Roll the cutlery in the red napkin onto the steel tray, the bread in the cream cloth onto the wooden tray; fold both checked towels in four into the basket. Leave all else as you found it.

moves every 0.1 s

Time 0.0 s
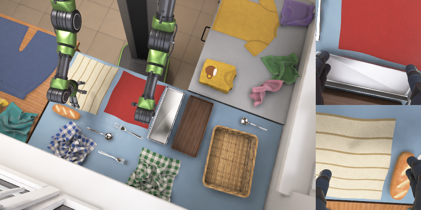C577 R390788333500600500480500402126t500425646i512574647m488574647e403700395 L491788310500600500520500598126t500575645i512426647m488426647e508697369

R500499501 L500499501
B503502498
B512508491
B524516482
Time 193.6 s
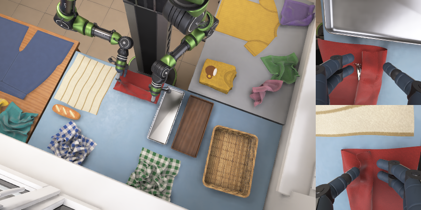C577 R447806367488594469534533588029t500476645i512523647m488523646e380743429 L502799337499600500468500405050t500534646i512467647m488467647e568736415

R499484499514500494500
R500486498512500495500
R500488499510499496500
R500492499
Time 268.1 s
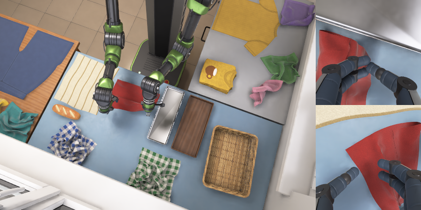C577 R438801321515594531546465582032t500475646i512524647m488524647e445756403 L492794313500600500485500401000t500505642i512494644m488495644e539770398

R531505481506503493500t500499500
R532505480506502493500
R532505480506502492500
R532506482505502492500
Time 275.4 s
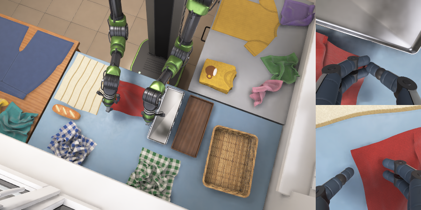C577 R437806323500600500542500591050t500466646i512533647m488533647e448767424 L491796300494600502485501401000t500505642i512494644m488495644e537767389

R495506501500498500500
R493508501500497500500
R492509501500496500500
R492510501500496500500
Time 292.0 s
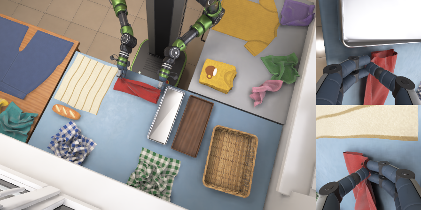C577 R446809369481585451531553579000t500493642i512506644m488506644e440765493 L509809350481585451469447421000t500504643i512494645m488495645e587760450

hold
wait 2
R500500501 L500500501
R500500503 L501500502
R500500506 L502500504
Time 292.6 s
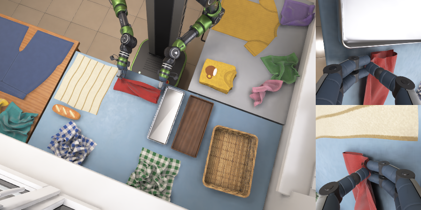C577 R446809369481585451531553579000t500493642i512506644m488506644e440765493 L509809349481585451469447421000t500504643i512494645m488495645e586760451

R501500509 L502501505
R501500510 L502501506
R501500511 L503501506500499500500
R501500510 L503501506
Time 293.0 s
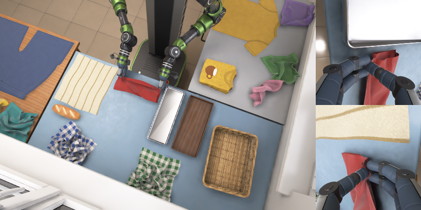C577 R446809372481585451531553579000t500493642i512506644m488506644e439764495 L510809351481585451469447421000t500504643i512494645m488495645e588759451

R501501510 L503501505
R502501510 L502502506
R502502510 L503503506
R502502510 L503503506
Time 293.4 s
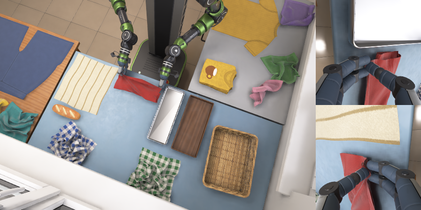C577 R447810374481585451531553579000t500493642i512506644m488506644e437763497 L510809353481585450470447421000t500504643i512494645m488495645e590759451

R502503510 L503503506
R502502508 L502503505
R501502507t500510496 L502502504
hold
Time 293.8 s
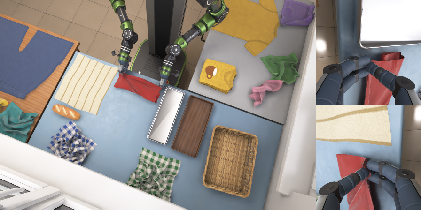C577 R448810377481585451531553579000t500493642i512506644m488506644e434762499 L511810354481585451470447421000t500504643i512494645m488495645e592758451

hold
Rm500492497
R500500501500500501500i500492497
hold
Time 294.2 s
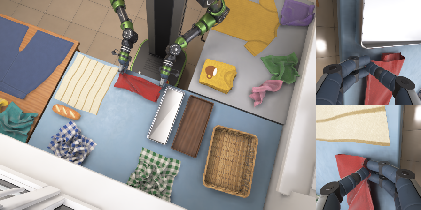C577 R448810378481585451531553579000t500494643i512506644m488506645e434762499 L511810355481585451470447421000t500504643i512495645m488495645e592758451

Rt500510495
R499500500500500500500
hold
hold
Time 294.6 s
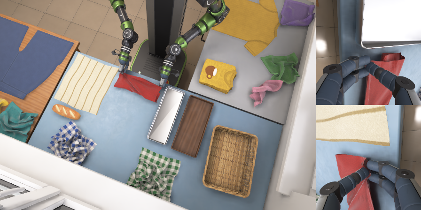C577 R448810378481585450530553579000t500494643i512506645m488506645e434762499 L511810355481585451470447421000t500504643i512495645m488495645e592758451

hold
L500500500
hold
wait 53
R500502501 L500501500
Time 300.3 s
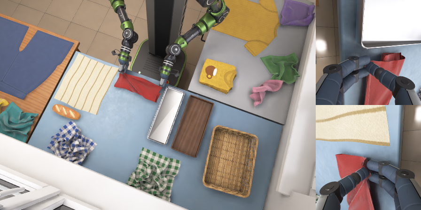C577 R448810378481585450530553579000t500494643i512506645m488506645e434762499 L511811355481585451470447421000t500504643i512495645m488495645e592758451

R500503501 L500502499
R500505501 L499504499
R501505500t500509496i500493497 L499505499
R501505500t500508497i500494498m500494498 L499504499t500494498i500506498m500506498
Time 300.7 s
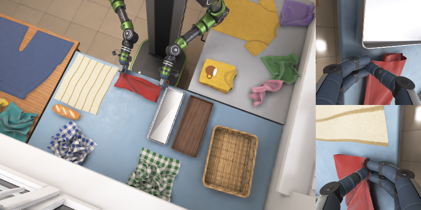C577 R448812378481585451530553579000t500493643i512506645m488506645e434762499 L511812355481585451470447421000t500504643i512494645m488495645e592758450

Rt500507497 L499503499t500503501i500499500m500498500
R500501499t500504498i500497499m500497499 L499501499t500509502i500494501m500493501
Rt500497501i500503501m500503501 L499500499t500510502i500493501m500493501
R500498499t500491502i500508501m500508501 L500498499t500511502i500491501m500491501
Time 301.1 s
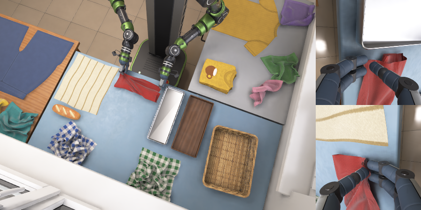C577 R448812378481585451530553579000t500492644i512507645m488507646e434762499 L511812354481585450470447421005t500512645i512489646m488490646e592758450

R500498499m500508501 L500498499t500506501i500494501
R500497499t500490502i500509501m500510501 L500497499t500506500i500494500m500494500
Rt500495501i500505501m500505501 Lm500495500
R500497500t500494500i500506500m500506500 L500497501t500504500i500496500m500495500
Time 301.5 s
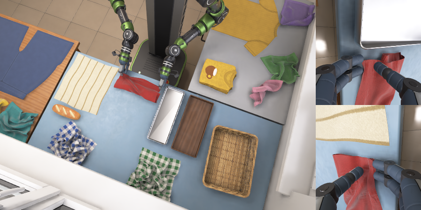C577 R448812377481585451530553579016t500483646i512516646m488516647e434762498 L511812354481585451470447421018t500518645i512483646m488484646e591758450

R501497503i500504500 L501497503t500504500i500496500m500496500
R502497506t500496500i500504500m500504500 L502497506
R503497509t500497500i500504500m500504500 L503497508t500503500i500496500m500497500
R504497510t500497500 L504496510
